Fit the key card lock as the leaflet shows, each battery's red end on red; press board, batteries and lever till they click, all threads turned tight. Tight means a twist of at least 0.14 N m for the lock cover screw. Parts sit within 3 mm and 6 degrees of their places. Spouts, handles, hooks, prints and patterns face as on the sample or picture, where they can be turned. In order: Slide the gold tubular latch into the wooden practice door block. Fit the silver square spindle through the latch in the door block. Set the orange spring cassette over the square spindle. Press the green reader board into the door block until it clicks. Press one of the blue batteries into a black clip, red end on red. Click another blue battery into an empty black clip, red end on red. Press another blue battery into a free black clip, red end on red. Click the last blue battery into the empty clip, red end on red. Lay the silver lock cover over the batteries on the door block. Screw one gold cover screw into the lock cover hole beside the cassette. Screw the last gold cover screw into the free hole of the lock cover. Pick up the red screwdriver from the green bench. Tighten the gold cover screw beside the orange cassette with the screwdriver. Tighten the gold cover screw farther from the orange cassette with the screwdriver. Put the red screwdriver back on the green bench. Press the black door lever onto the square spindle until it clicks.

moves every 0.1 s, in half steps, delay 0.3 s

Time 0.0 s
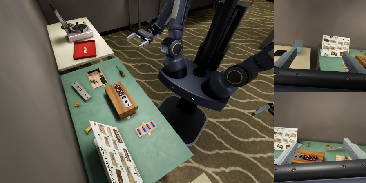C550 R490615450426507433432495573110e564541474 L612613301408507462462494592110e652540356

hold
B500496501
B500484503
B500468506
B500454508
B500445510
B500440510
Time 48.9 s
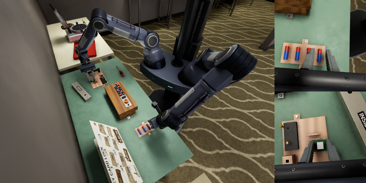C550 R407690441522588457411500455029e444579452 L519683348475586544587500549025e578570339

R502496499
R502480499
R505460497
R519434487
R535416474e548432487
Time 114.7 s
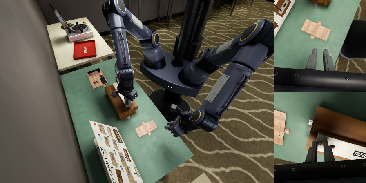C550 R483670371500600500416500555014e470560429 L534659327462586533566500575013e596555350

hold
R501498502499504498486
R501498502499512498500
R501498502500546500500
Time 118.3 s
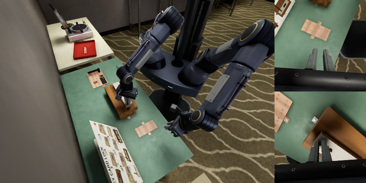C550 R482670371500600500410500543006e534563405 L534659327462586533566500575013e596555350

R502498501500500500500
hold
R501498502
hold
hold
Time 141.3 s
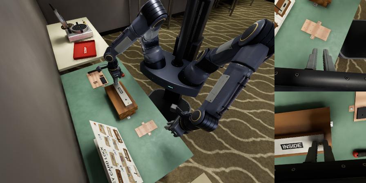C550 R459670413500600500445500583014e515556409 L534659327462586533566500575013e596555350

R501498502500374500500
R501498502500374500500
R501498502500376500500
R501498502500376500500
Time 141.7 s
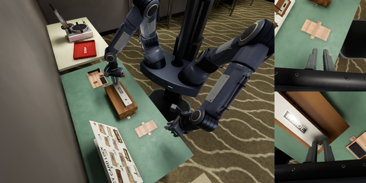C550 R459670413500600500401500510014e506549419 L534659327462586533566500575013e596555350

R501500502500378500500
R501500502500378500500
R501498502500378500500
R501498502500376500500
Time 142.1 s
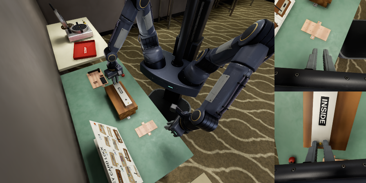C550 R459670413500600500430500428014e498545429 L534659327462586533566500575013e596555350

R501498502500376500500
R501500502500378500500
R501500502500378500500
R501500502500378500500
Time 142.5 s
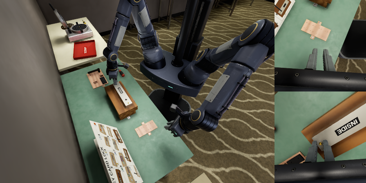C550 R459670413500600500511500401014e490543438 L534659327462586533566500575013e595555350

R502498501500378500500
R502498501500378500500
R501498502500378500500
R500498500500376500500
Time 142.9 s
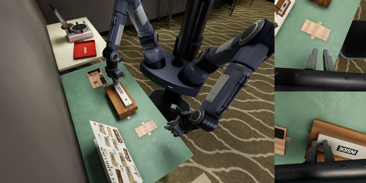C550 R459670413500600500584500446014e484544445 L534659327462586533566500575013e595555350

R500500500500378500500e482508517
R501500502500374500500
R501498502500374500500
R501498502500374500500
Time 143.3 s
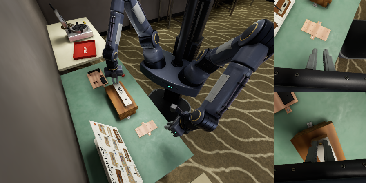C550 R459670413500600500598500519014e478545451 L534659327462586533566500575013e595555350

R501500502500376500500
R502500501498378501500
R502498501498376501500
R502498501500384500500
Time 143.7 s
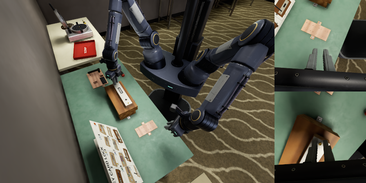C550 R459670413500600500537499593014e474547455 L534659327462586533566500575013e596555350

R500500500500426500500
R500500500500472500500
hold
hold
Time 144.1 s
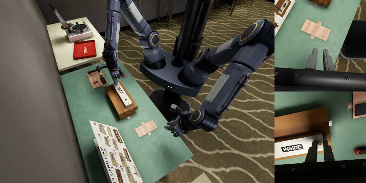C550 R459670413500600500453500588014e471549459 L534659327462586533566500575013e596555350

R501498502500502500486
R501498502500504500500
R502498501500506500500
R502500501500516500500
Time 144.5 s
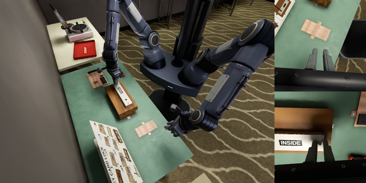C550 R459670413500600500442500581014e470549460 L534659327462586533566500575013e596555350

R501500502500554500500
R501500502500596500500
R501500502500620500500
R501500502500622500500
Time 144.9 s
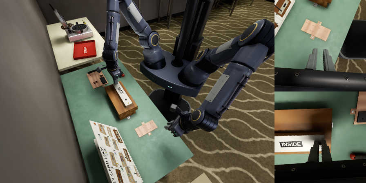C550 R459670413500600500450500586006e470549460 L534659327462586533566500575013e596555350

R501500502500624500500e522490474
R501500502500626500500
R501500502500626500500
R501500502500624500500
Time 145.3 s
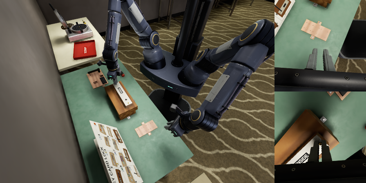C550 R459670413500600500530500595006e473547456 L534659327462586533566500575013e596555350

R501500502500622500500
R501500502500626500500
R501500502500624500500
R501500502501624502500
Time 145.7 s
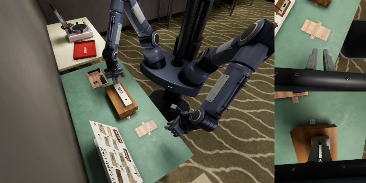C550 R459670413500600500593500537006e478545452 L534659327462586533566500575013e596555350

R501500502502624499500
R501500502500626500500
R501500502500624500500e533498460
R501500502500626500500
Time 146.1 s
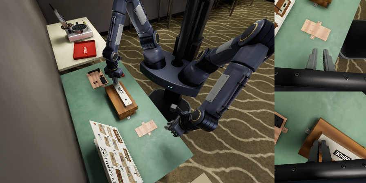C550 R459670413500600500593500462006e483544447 L534659327462586533566500575013e596555350

R501500502502624499500
R501500502502624499500
R501500502500622500500
R501500502501624502500
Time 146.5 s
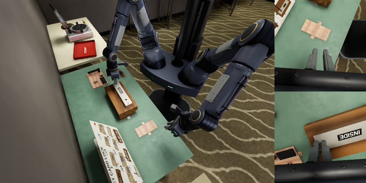C550 R459670413500600500517499401006e489544439 L534659327462586533566500575013e596555350

R501500502501626502500
R501500502500624500500
R501500502500626500500
R501500502502626499500
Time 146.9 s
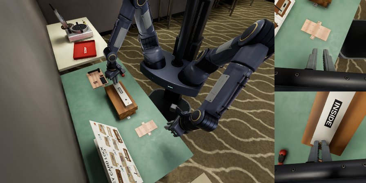C550 R459670413500600500443500418006e496545432 L534659327462586533566500575013e596555350

R501500502502624499500
R501500502500624500500
R501500504500622500500
R501500504500626500500
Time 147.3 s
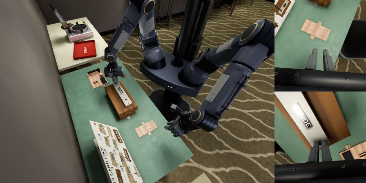C550 R459670413500600500400500503006e504548422 L534659327462586533566500575013e596555350

R501500504502626499500
R501500502502614499500
R501500502502572501500
R501500502501530502500
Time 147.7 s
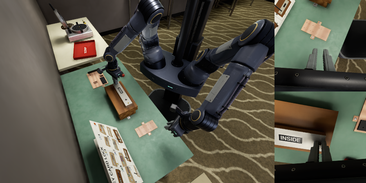C550 R459670413500600499431501572006e512554412 L534659327462586533566500575013e596555350

hold
R501500502500500500500
R501500502500498500510
R501500502500496500508
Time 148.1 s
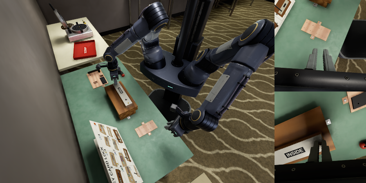C550 R459670413500600500479500598006e517560406 L534659327462586533566500575013e596555350

R501500502500496500500
R501500502500494500500
R501500502500484500500
R501498502500446500500
R501498504500404500500
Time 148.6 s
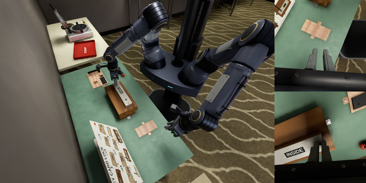C550 R459670413500600500478500598006e517559406 L534659327462586533566500575013e596555350

R501498502500380500500
R501500502500374500500
R501500502500376500500
R501498502500378500500
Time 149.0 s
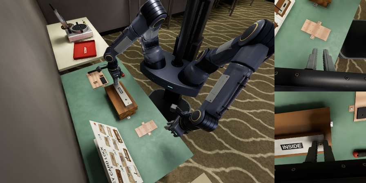C550 R459670413500600500454500589014e514556410 L534659327462586533566500575013e596555350

R501498502500376500500
R501498502500376500500
R501500502500376500500
R501500502500378500500
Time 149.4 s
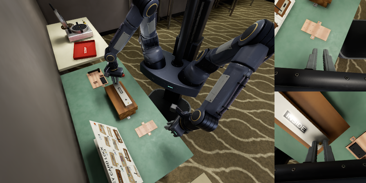C550 R459670413500600500400500510014e506549420 L534659327462586533566500575013e596555350

R501498502500376500500
R501498502500376500500
R501498502500376500500
R501500502500378500500
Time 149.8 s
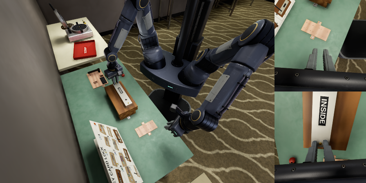C550 R459670413500600500422500438014e498545430 L534659327462586533566500575013e596555350

R501500502500378500500
R501500502500378500500
R501498502500378500500
R501498502500376500500e475504523
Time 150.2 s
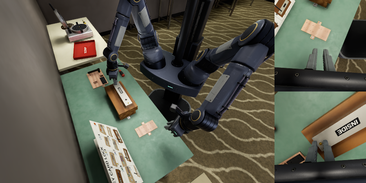C550 R459670413500600500511500401014e490544438 L534659327462586533566500575013e596555350

R500498500500374500500
R502500499500378500500
R501500502500376500500
R501498502500374500500
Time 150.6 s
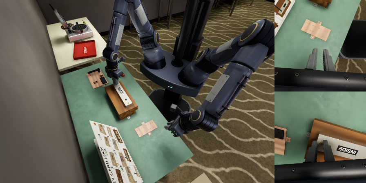C550 R459670413500600500584500446014e484544445 L534659327462586533566500575013e596555350

R501498502500376500500
R502498501500378500500
R501500502500374500500
R501500502500378500500
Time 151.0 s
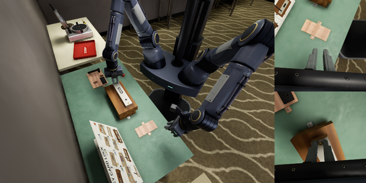C550 R459670413500600500595500530014e479545451 L534659327462586533566500575013e595555350

R501498502500378500500
R502498499498374501500
R502498501498374501500
R501500502500384500500
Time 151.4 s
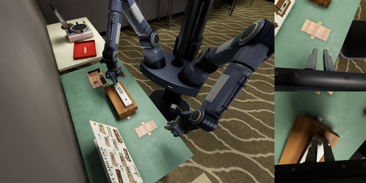C550 R459670413500600500538499593014e474547455 L534659327462586533566500575013e595555350

R501500502500424500500
R500500500500470500500
hold
hold
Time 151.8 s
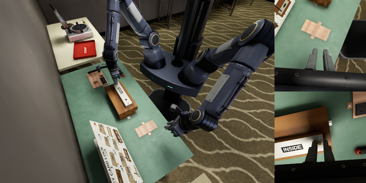C550 R459670413500600500453500588014e470549459 L534659327462586533566500575013e596555350

R502498501500504500486
R502498501500506500500
R501498502500508500500
R501500502500514500500
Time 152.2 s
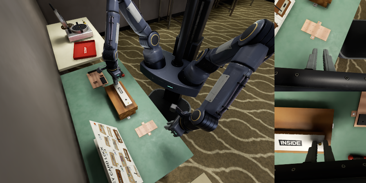C550 R459670413500600500442500581014e469549460 L534659327462586533566500575013e595555350

R501500502500554500500
R501500502500596500500
R501500502500620500500e522490475
R501500502500624500500
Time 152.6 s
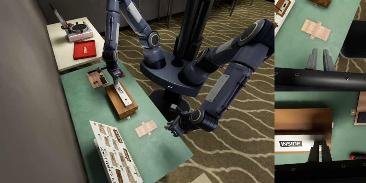C550 R459670413500600500447500585005e470549460 L534659327462586533566500575013e596555350

R501500502500622500500
R501500502500624500500
R501500502502624499500
R501500502502624499500
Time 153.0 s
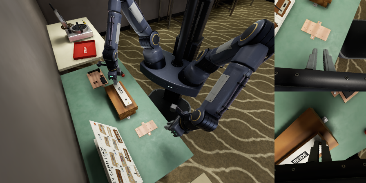C550 R459670413500600500520500598005e474547456 L534659327462586533566500575013e596555350

R501500504500624500500
R501500502501626502500
R501500504502628499500
R501500504502626499500
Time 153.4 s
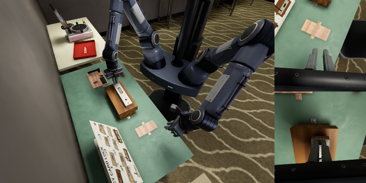C550 R459670413501600500582500557005e478546452 L534659327462586533566500575013e596555350

R501500504500626500500
R501500502500622500500e532496463
R501500502500624500500
R501500502500624500500
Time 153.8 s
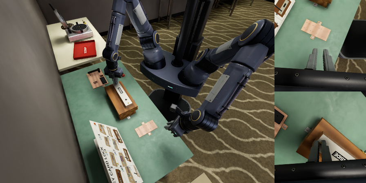C550 R459670413500600500592500460005e483544446 L534659327462586533566500575013e596555350

R501500502500624500500
R501500502500622500500
R501500502500626500500
R501500502502624499500
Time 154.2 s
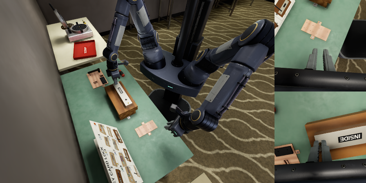C550 R459670413500600500527500404006e489544439 L534659327462586533566500575013e596555350

R501500502502622499500
R501500504500624500500
R501500504500624500500
R501500504502626499500
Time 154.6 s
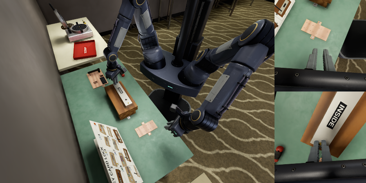C550 R459670413500600500453500412006e496545431 L534659327462586533566500575013e596555350

R501500504502624499500
R501500504502624499500
R501500504502624499500
R501500504502624499500
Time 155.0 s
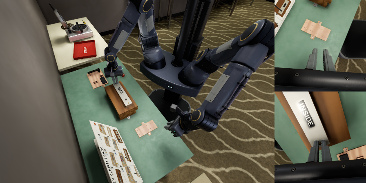C550 R459670413500600499402500481006e504548422 L534659327462586533566500575013e596555350

R501500504502624499500
R501500504502616501500
R501500504502574501500
hold
